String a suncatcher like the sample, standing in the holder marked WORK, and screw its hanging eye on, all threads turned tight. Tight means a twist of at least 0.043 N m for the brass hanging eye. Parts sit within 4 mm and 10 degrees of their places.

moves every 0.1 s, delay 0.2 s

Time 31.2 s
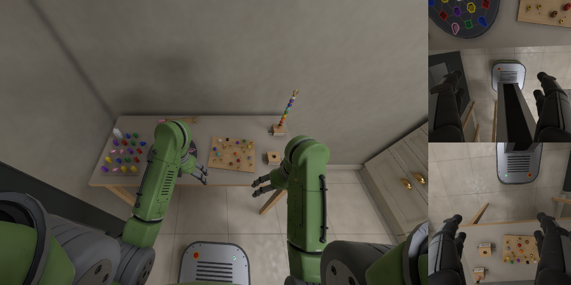C555 R554652304500600500400500507126t518426647i518574647m482574647r482426647e547617233 L472652319500600500600500493126t518574647i518426647m482426647r482574647e450616250

R500500499 L500500499
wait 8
R500499501 Lt500499500i500501500m500501500r500499500
R501499511 Lt500494500i500506500m500506500r500494500
R502499523 Lt500488500i500512500m500512500r500488500
R503499536 Lt500488500i500512500m500512500r500488500
R504499546 Lt500491500i500511500m500511500r500489500
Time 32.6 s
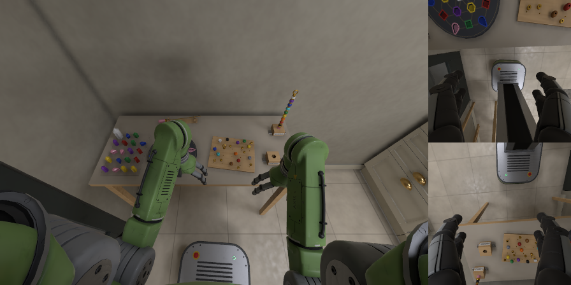C555 R554652309500600500400500507126t518426647i518574647m482574647r482426647e548617238 L472652319500600500600500493120t518568647i518432647m482432647r482568647e450616251

R505499550 Lt500494500i500511500m500511500r500489500
R506499551 Lt500495500i500511500m500511500r500489500
R511498549 Lt500495500i500511500m500511500r500489500
R518498546e508495545 Lt500494500i500511498m500511498r500489498
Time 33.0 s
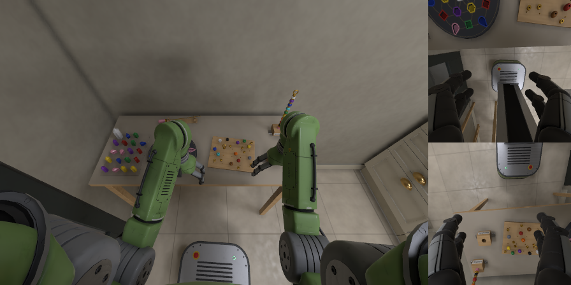C555 R557652330500600499400500507126t518426647i518574647m482574647r482426647e550616259 L472652319500600500600500493095t518557647i518446647m482446647r482554647e450616250

R529498538502502500500e511489536 Lt500493500i500511494m500511494r500489494
R539498529502505500500 Lt500492500i500512489m500512489r500488489
R547499517502507500500 Lt500491499i500513486m500513486r500487486
R551499506501507499500 L500499499t500491495i500511489m500511489r500489489
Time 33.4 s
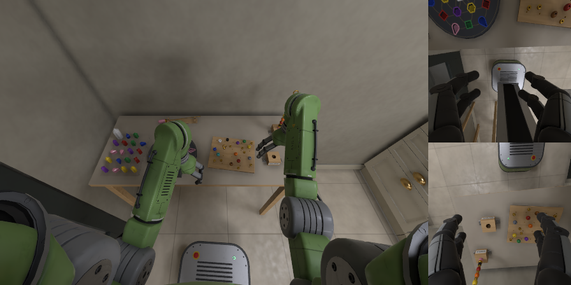C555 R569652347499600499401499510126t518426647i518574647m482574647r482426647e555612275 L472653318500600500600500493073t518549647i518461642m482461642r482539642e450617249

R552499499501506499500 Lt500491492i500511494m500511494r500489494
R552499496501506499500 Lt500491488i500508498m500508498r500492498
R552500493501507499500 Lt500488488i500504499m500504499r500496499
R551499490501507499500 Lt500490492i500503500m500503500r500497500
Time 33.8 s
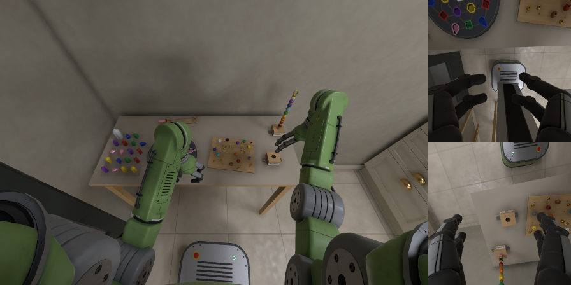C555 R591652348499600500402499520126t518426647i518574647m482574647r482426647e563611280 L472652318500600500600500493048t518538639i518474631m482474631r482526631e450617250

R549499486500507499500 Lt500491496
R547499482500507499500 Lt500499501i500501500m500501500r500499500
R545499477500507500500 Lt500498498i500507498m500507498r500493498
R544499472500507499500 Lt500498499i500501500m500501500r500499500
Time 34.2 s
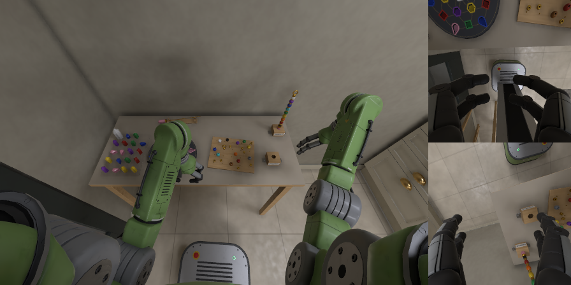C555 R610652343500600500404500529126t518426647i518574647m482574647r482426647e571610280 L472652318500600500600500493035t518527631i518476631m482476631r482524631e450617250

R541499469500506499500 Lt500496498i500503499m500503499r500497499
R538499466500506499500 Lt500497500i500497501m500497501r500503501
R535499463500506499500
R533499461500506499500
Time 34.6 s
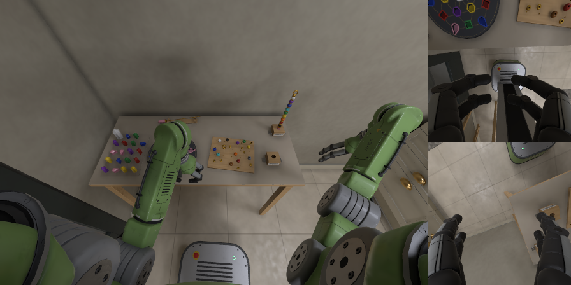C555 R631652329499600500408499539126t518426647i518574647m482574647r482426647e580610275 L472652318500600500600500493029t518524630i518479630m482479630r482521630e450617250

R531499459500506500500 Li500499500m500499500r500501500
R529499457500506500500
R528499457500506499500
R528499457499506499500
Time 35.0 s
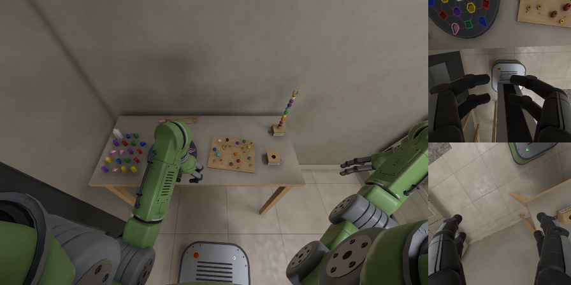C555 R645652312499600501412499547126t518426647i518574647m482574647r482426647e585610268 L472652319500600500600500493030t518523630i518477631m482477631r482523631e450617250

R527499459499506500500
R524499462500505500500
R518499471500504499500
R512499480499503499500
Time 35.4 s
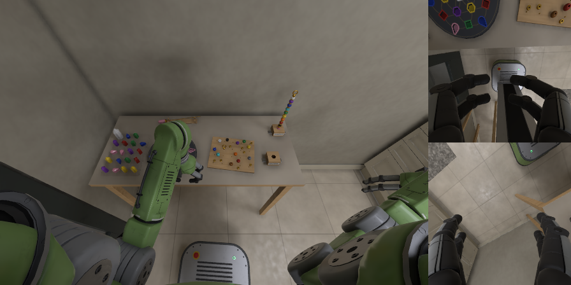C555 R656652296499600501416499554126t518426647i518574647m482574647r482426647e589609263 L472652319500600500600500493030t518523630i518477631m482477631r482523631e450617250

R505498490
R501499496
R499499499
hold
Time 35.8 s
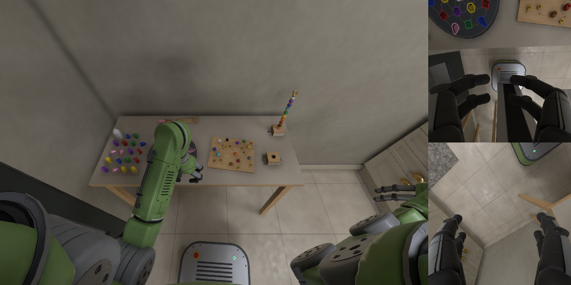C555 R661652289500600500418500557126t518426647i518574647m482574647r482426647e592609260 L472652319500600500600500493030t518523630i518477631m482477631r482523631e450617250

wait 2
R498499499 L499499498
R497498498 L498499498
Re498487499
Re499487499
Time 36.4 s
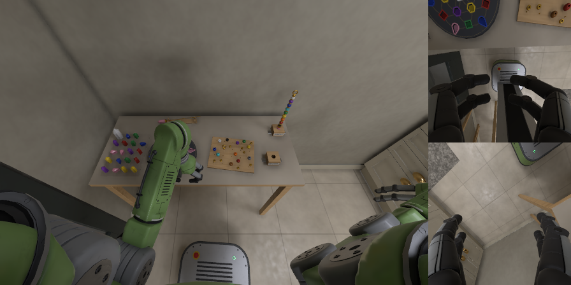C555 R660652289500600500418500557126t518426647i518574647m482574647r482426647e591609260 L472652318500600500600500493030t518523630i518477631m482477631r482523631e449617250

hold
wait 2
L496500500501499501500
L492502502501499503500
L487503504502498505500
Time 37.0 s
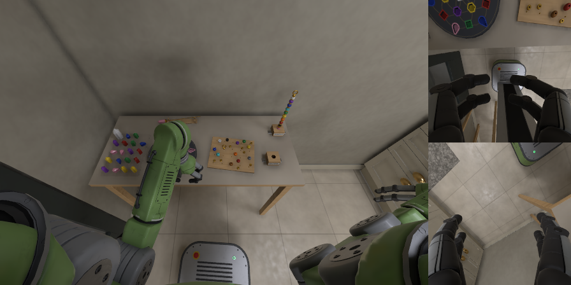C555 R660652289500600500418500557126t518426647i518574647m482574647r482426647e591608260 L472652319500600500600500493030t518523630i518477631m482477631r482523631e449617250

L483504506503497507500
L478505508504496510500
L473505510505495512500
L469504512507494513500
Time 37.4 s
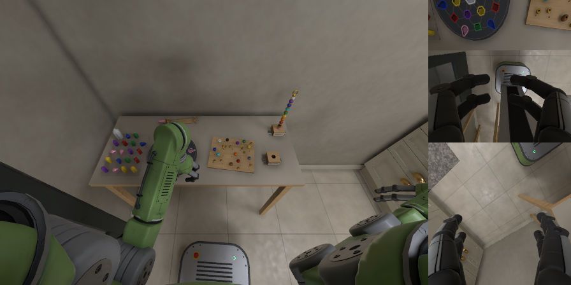C555 R660652289500600500418500557126t518426647i518574647m482574647r482426647e591608260 L467654321493600503600507496030t518523630i518477631m482477631r482523631e450618250

L465503514508494515500
L462501516509494518500
L460498518511494519500
L458495519512495520500
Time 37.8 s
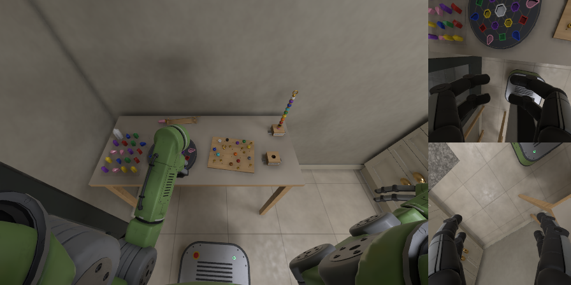C555 R660652289500600500418500557126t518426647i518574647m482574647r482426647e591608260 L451656328470595511595530508030t518523630i518477631m482477631r482523631e450622251

L458491521514496521500
L459486523516497522500
L461482525517498522500
L465479527518501522500
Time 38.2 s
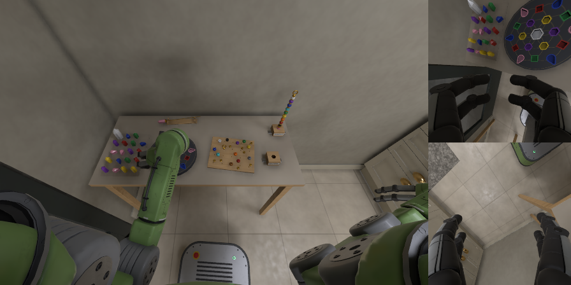C555 R660652289500600500418500557126t518426647i518574647m482574647r482426647e591608260 L433652337443578525582553522030t518523630i518477631m482477631r482523631e450628251

L471476529519504523500
L479474530520507522500
L487473532520510521500
L496474533520514519500
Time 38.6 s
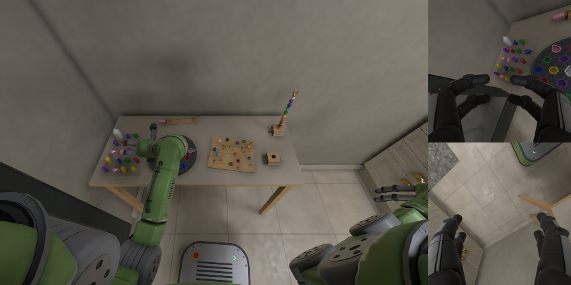C555 R660652289500600500418500557126t518426647i518574647m482574647r482426647e591608260 L418642350423547543562569537030t518523630i518477631m482477631r482523631e450633251

L506478534518518518500
L517483534516522516500
L527490533513525513500
L535499531509527511500
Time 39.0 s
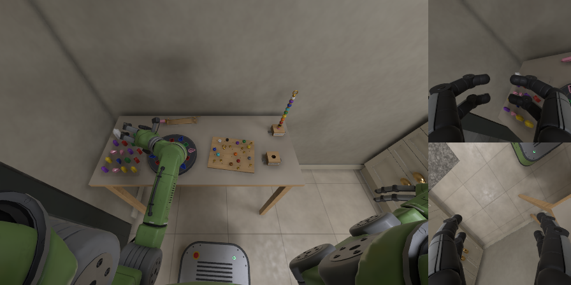C555 R660652289500600500418500557126t518426647i518574647m482574647r482426647e591608260 L419631366427511567552573545030t518523630i518477631m482477631r482523631e449637249

L542509528505529509500
L547517524502531507500
L550525520498532505500
L550531515493531504500
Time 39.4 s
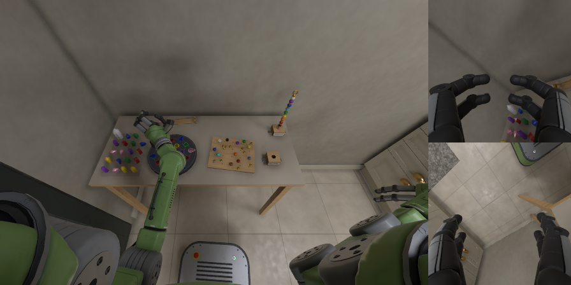C555 R660652289500600500418500557126t518426647i518574647m482574647r482426647e591608260 L433630379453494588556576535030t518523630i518477631m482477631r482523631e449640247

L547534510489530503500
L542534507487528503500
R499499499 L536534503485525503500e501468513
L528533500483522504500
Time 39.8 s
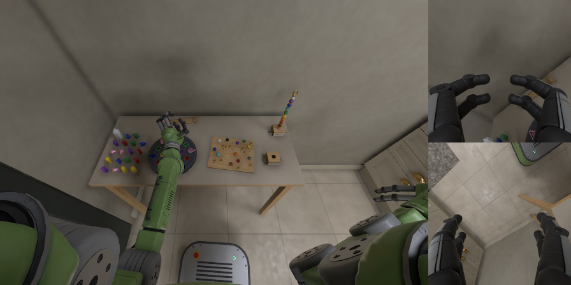C555 R660652289500600500418500557126t518426647i518574647m482574647r482426647e591608260 L458645387501503600558581497030t518523630i518477631m482477631r482523631e449631249

L524543498476523506500
Re499490499 L514549496471522509500e499494520
L499539493474516509500
L491524493479512508500
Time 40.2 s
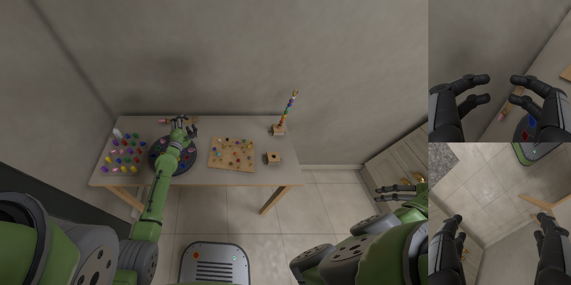C555 R660651289500600500418500557126t518426647i518574647m482574647r482426647e591606260 L470658387529526592547580462030t518523630i518477631m482477631r482523631e449627255

L485519490480509509500e497492518
L479516488481507509500
L473513487481505510500
L469509487482504510500
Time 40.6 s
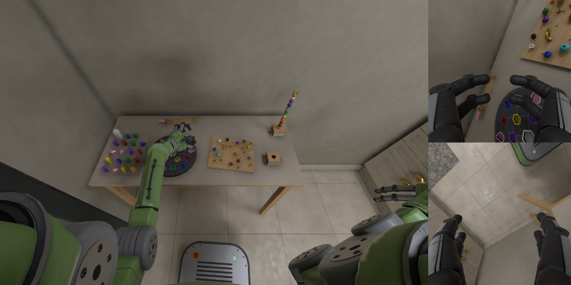C555 R660652289500600500418500557126t518426647i518574647m482574647r482426647e591606259 L468669384538553576530570436030t518523630i518477631m482477631r482523631e448624260

L467507485483502510500
L466504484484501510500
L466501483485500509500
L466498483486499509500e495493512
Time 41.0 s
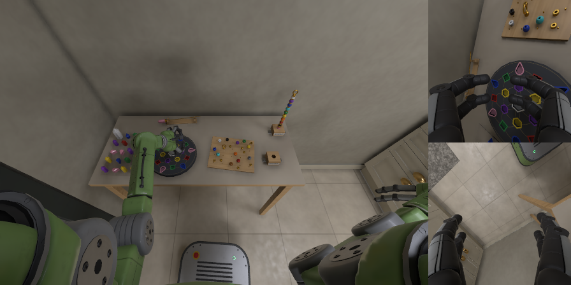C555 R660651289500600500418500557126t518426647i518574647m482574647r482426647e591606259 L453675376530578554516552416030t518523630i518477631m482477631r482523631e446618267

L469497484487499508500
L471496485488499508500
L474496486490499507500
L478496487492499505500
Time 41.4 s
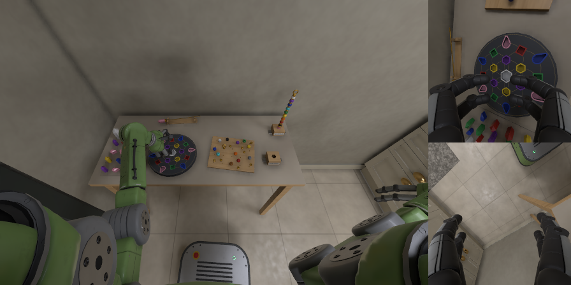C555 R660651289500600500418500557126t518426647i518574647m482574647r482426647e591606259 L440674370521589540512538408030t518523630i518477631m482477631r482523631e444616270

L482496489493499504500
L486497491495499504500
L490497494497499503500
L495499496
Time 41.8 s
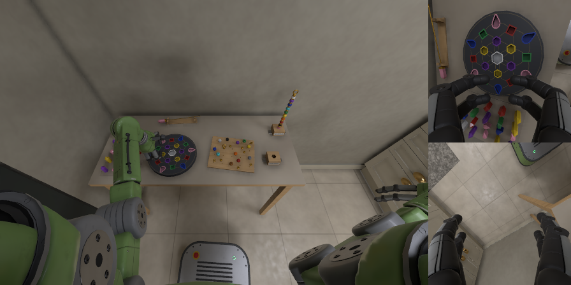C555 R660651289500600500418500557126t518426647i518574647m482574647r482426647e591606259 L429673364511596527510526404030t518523630i518477631m482477631r482523631e442612273

hold
hold
hold
hold
B501500500
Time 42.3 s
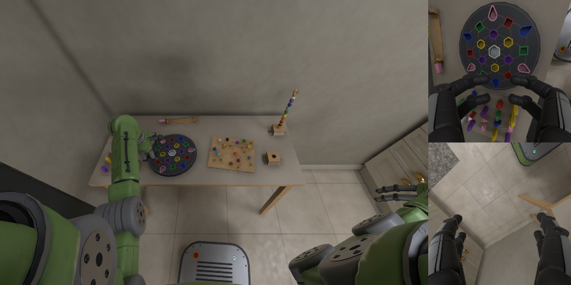C555 R660651289500600500418500557126t518426647i518574647m482574647r482426647e591606259 L427672363509596525511524404030t518523630i518477631m482477631r482523631e442612273

B508500499
B519501498
L499501502499500500500 B531502497
B540502497
B546502496
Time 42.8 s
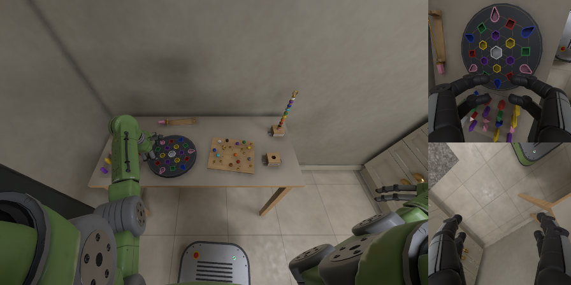C555 R660651290500600501418500557126t518426647i518574647m482574647r482426647e591606262 L427672364509596526511525404030t518523630i518477631m482477631r482523631e442612275

B550503496
B550503495
B546502496
B539502496
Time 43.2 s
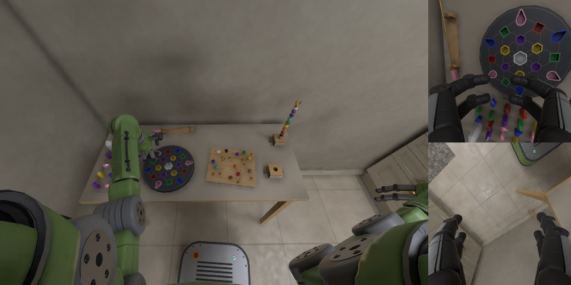C555 R660651288500600500418500557126t518426647i518574647m482574647r482426647e591605261 L427673363509596525510524403030t518523630i518477631m482477631r482523631e442612275

B531502497
B520501498
B509500499
hold
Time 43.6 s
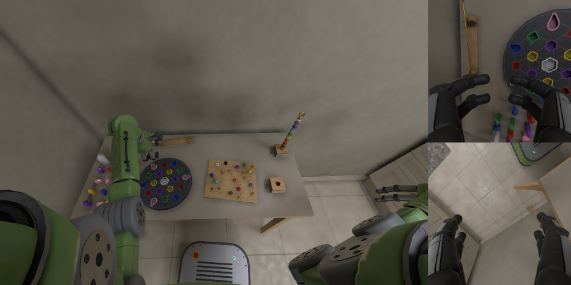C555 R660651287500600500418500557126t518426647i518574647m482574647r482426647e591605258 L427673362509596525511524403030t518523630i518477631m482477631r482523631e442612272

hold
hold
hold
hold
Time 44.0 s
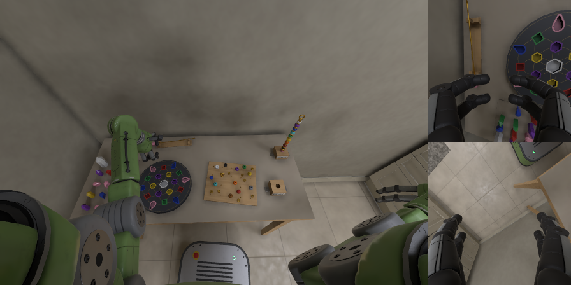C555 R660651288500600500418500557126t518426647i518574647m482574647r482426647e591606260 L427672363509596525511524404030t518523630i518477631m482477631r482523631e442612273

hold
hold
hold
hold
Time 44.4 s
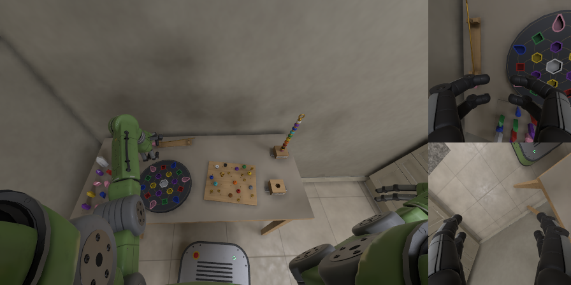C555 R660651289500600500418500557126t518426647i518574647m482574647r482426647e591605259 L427673363509597524510523403030t518523630i518477631m482477631r482523631e442612273

L499501509
L499505522
L498507535
L498509542
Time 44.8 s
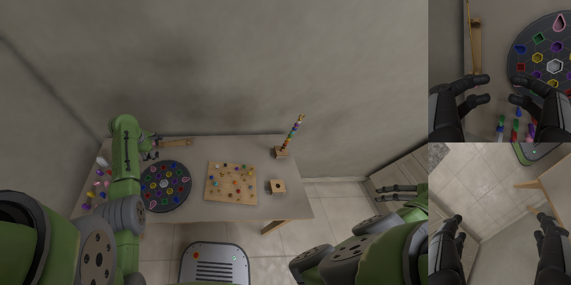C555 R660651289500600500418500557126t518426647i518574647m482574647r482426647e591606260 L427673367509596525510524403030t518523630i518477631m482477631r482523631e441612279

L498508544
L498507540
L498505530
L498503519502499500500
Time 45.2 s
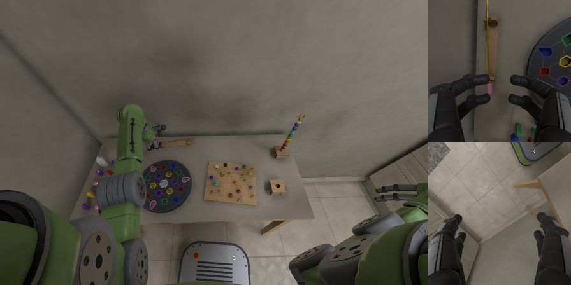C555 R660651288500600500418500557126t518426647i518574647m482574647r482426647e591605259 L427677384510597524511523403030t518523630i518477631m482477631r482523631e438609295

Re500499501 L499501509e499505509
hold
hold
hold
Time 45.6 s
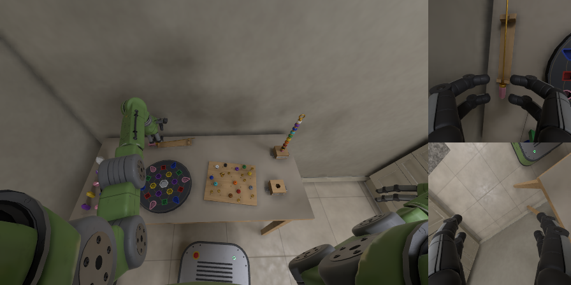C555 R660650288500600500418500557126t518426647i518574647m482574647r482426647e591605259 L427678391509596525511524404030t518523630i518477631m482477631r482523631e437608301

hold
L501510500t500497500i500503500m500503500r500497500
L502521500t500495500i500505500m500505500r500495500
L503532501500501500500t500495500
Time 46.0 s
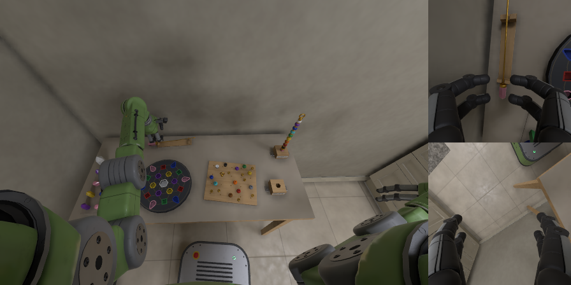C555 R660650288500600500418500557126t518426647i518574647m482574647r482426647e591604259 L427678392509596525511524404030t518523630i518477631m482477631r482523631e437609301

L503537502i500504500m500504500r500496500
L503535503t500502500i500501500m500501500r500499500
L502530504t500499499i500505498m500505498r500495498
L502522504t500499500i500501500m500501500r500499500
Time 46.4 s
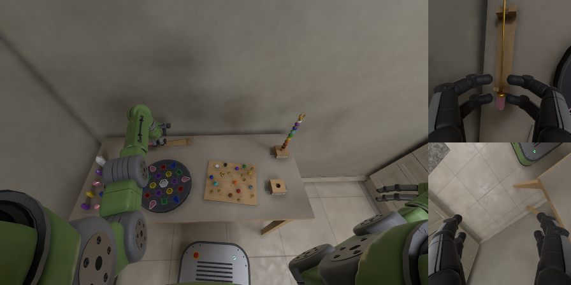C555 R660650288500600500418500557126t518426647i518574647m482574647r482426647e591604259 L428690393510596525511524403021t518518630i518482631m482482631r482518631e437612303

L501514502t500498500i500503499m500503499r500497499
L500506500t500495498i500508497m500508497r500492497
Lt500499501i500499501m500499501r500501501
hold
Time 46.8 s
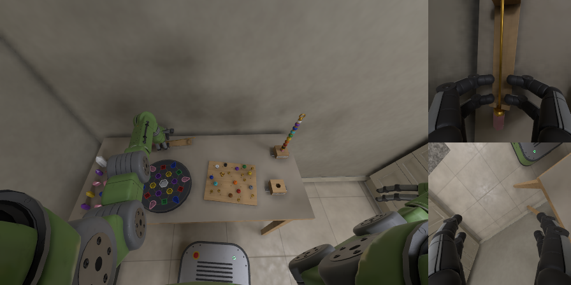C555 R660650288500600500418500557126t518426647i518574647m482574647r482426647e591604259 L429701394510596525511524404018t518518630i518484630m482484630r482516630e437613307

Lt500499501i500500502m500500502r500500502
Lt500495500i500504501m500504501r500496501
hold
Lt500495500i500505500m500505500r500495500
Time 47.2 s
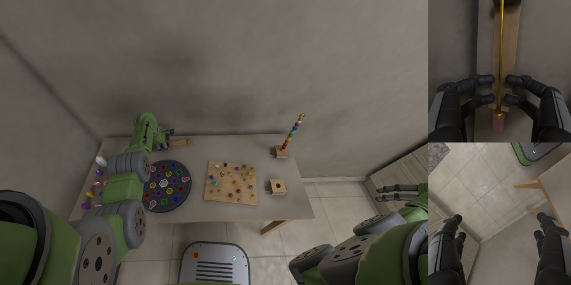C555 R660650288500600500418500557126t518426647i518574647m482574647r482426647e591604259 L429701395510596525511524404014t518515631i518485631m482485631r482515631e437613308

Lt500496500i500505500m500505500r500495500
Li500505500m500505500r500495500
Lt500496500i500505500m500505500r500497500
Lt500499498i500504497m500504497r500495497
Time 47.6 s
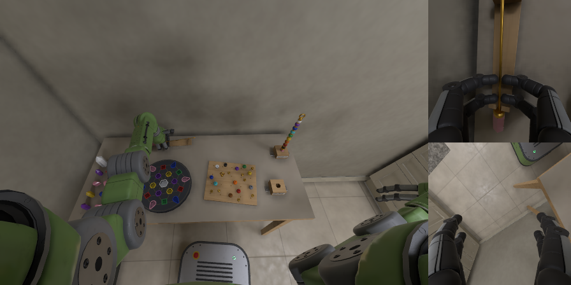C555 R660650288500600500418500557126t518426647i518574647m482574647r482426647e591604259 L429701394510596525511524404002t518509631i518491631m482491631r482509631e437613307

Lt500493494i500512491m500512491r500487491
Lt500489491i500519485m500519485r500480485
Lt500488491i500519485m500520485r500479484
Li500518487m500519487r500481487
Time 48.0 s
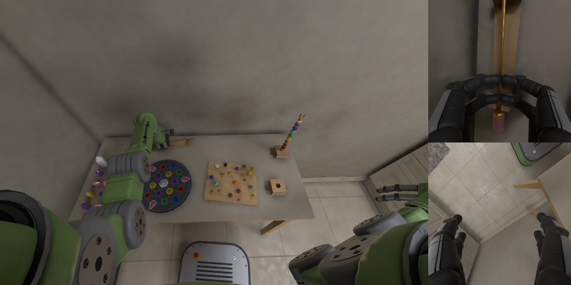C555 R660650288500600500418500557126t518426647i518574647m482574647r482426647e591604259 L429701395509596525511524404000t518508630i518494630m482493630r482508631e437613308

Lt500491494i500515490m500516490r500484490
Lt500493496i500511493m500512493r500488493
Lt500496498i500508496m500508496r500492496
L500499499t500499499i500503498m500504498r500496498
L500490498
L501481496500500498500t500499499m500503498e501499493
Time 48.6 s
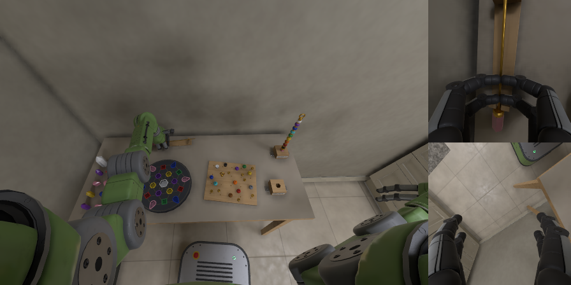C555 R660650288500600500418500557126t518426647i518574647m482574647r482426647e591604259 L429701395509596525511524404000t518508629i518494630m482494630r482507630e437613308

L503479494500500492500m500504498e496499492
L505482491501501486500t500498499m500505497r500495497
L506483488501501483500i500504498r500494497
L507483487501501481500t500497498i500505497m500506496r500493496
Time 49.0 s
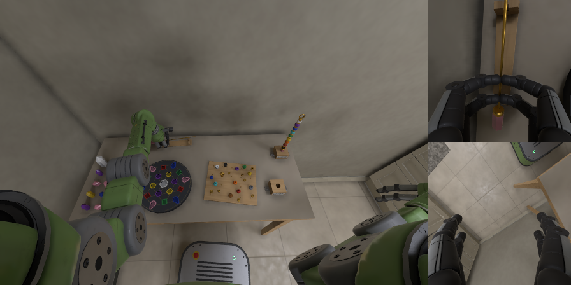C555 R660651288500600500418500557126t518426647i518574647m482574647r482426647e591605259 L431695393517595525512523404000t518508629i518494630m482493630r482507630e436614303

L508483487501501480500i500506496m500507495
L508484487501501481500t500496498i500507496m500508495r500492495
Re500499501 L508484487501501481500i500508495m500509494r500491494e490504494
L508485487501501480500t500495497r500490494e490505495
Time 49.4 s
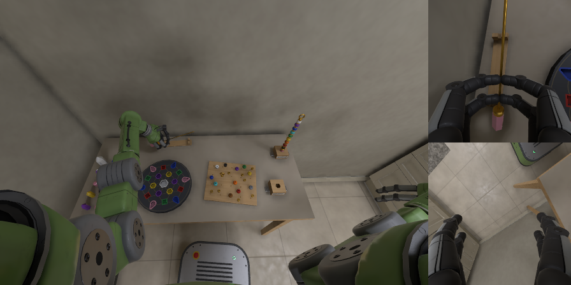C555 R660651288500600500418500557126t518426647i518574647m482574647r482426647e591605259 L435687388542587527517521404000t518508629i518494630m482493630r482507630e432613300

L509485488501501480500i500509494m500510493r500489493e490501497
L509486488501501480500t500494497i500510494m500511493e490500498
L510487488501501480500t500494496i500511493m500512492r500488492
L511488488501501480500t500493496r500487492
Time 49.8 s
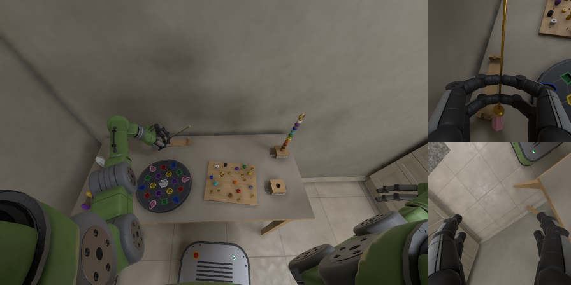C555 R660650288500600500418500557126t518426647i518574647m482574647r482426647e591604259 L440680383565571527522517404000t518508629i518494630m482493630r482507630e427615297

L511489489501501481500t500493495i500512492m500513491r500486491
L514490488501501482500t500492495i500513491m500514490r500486490
L524488483501500485500t500493495i500512492m500513491r500487491
L536486479500500490500t500494496i500511493m500512492r500488492
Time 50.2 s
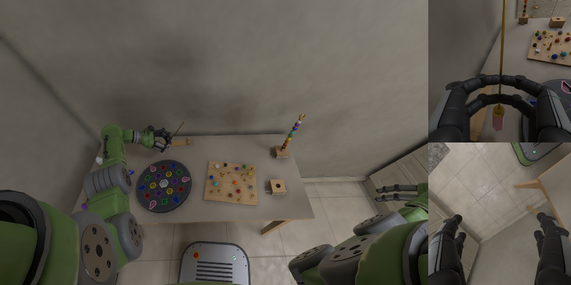C555 R660650288500600500418500557126t518426647i518574647m482574647r482426647e591604259 L446675378583549527525511404000t518508629i518494630m482494630r482507630e425615297

L545487477500501493500
L549490478501501494500
L550494480501500495500t500497498i500506496m500507495r500493495
L550496481500501495500t500499500i500503499m500504498r500496498
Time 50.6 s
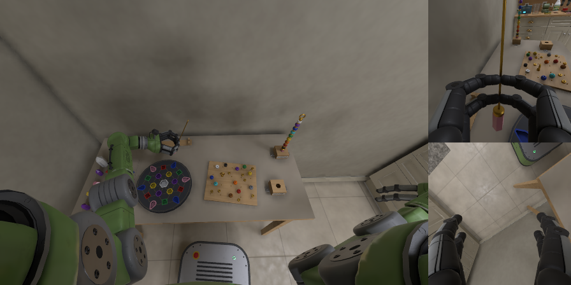C555 R660650288500600500418500557126t518426647i518574647m482574647r482426647e591604259 L462670369589537527526508404000t518508629i518494630m482494630r482507630e435619284

L549497481500501494500
L549497482501500494500
L549497481501500495500t500498499i500504498m500505497r500494497
L550496481500501495500t500497498i500505497m500506496r500494496
